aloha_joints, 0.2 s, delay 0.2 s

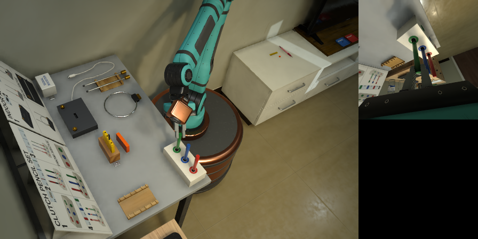R joints -39 -25 129 28 46 -48, 364 339 156, 20 59 -78, -95 31 0, 14. Camera 827 902 1152, -39 -49 -78, -86 49 12
[-0.673, -0.441, 2.253, 0.495, 0.801, -0.833, 0.12]

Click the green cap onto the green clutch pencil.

[-0.672, -0.441, 2.263, 0.501, 0.792, -0.841, 0.27]
